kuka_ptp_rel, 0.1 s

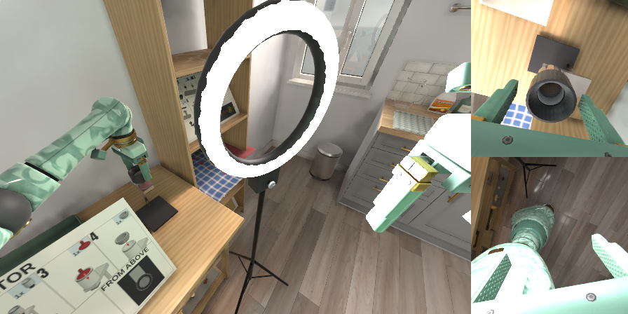R joints 117 59 -66 137 -101 139 -145, 236 -227 483, 1 0 -100, 0 -100 0, 110. L joints 70 35 -51 68 110 -132 -142, 563 322 253, -1 1 -100, 53 85 1, 82. Torso joints 437. Base. Camera 123 -1 666, 78 -1 -62, -1 -100 0

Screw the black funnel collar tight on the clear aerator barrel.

R: PTP_REL {A1 0.00, A2 -0.05, A3 0.01, A4 0.00, A5 0.01, A6 -0.01, A7 0.06}
L: PTP_REL {A1 2.51, A2 0.72, A3 -1.24, A4 0.85, A5 4.08, A6 -2.80, A7 2.95}
